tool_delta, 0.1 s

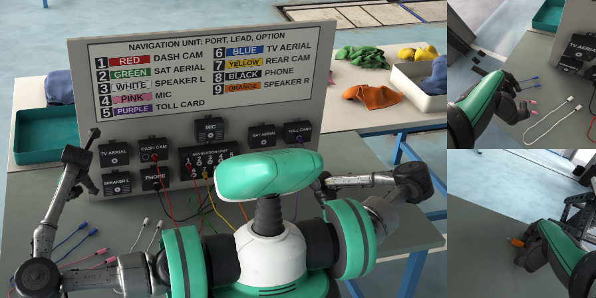R 442 1277 1332, 32 94 7, 20 1 -98, 5, tips 18 33 106, 18 62 107, 7 43 74, -10 40 66, -21 39 59. L -356 1026 1238, 37 91 21, 88 -26 -40, 12, tips 17 -28 107, 17 -66 108, 6 -44 75, -10 -40 66, -22 -39 59. Base. Camera 1272, 2 57 82, 100 -3 0

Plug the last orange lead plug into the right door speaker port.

R500500501500500500498t500501500i501497501m500500500r500500500l500500500 L500500500500500500499t500500500i499499500m500500500r500500500l500499500 B500500500
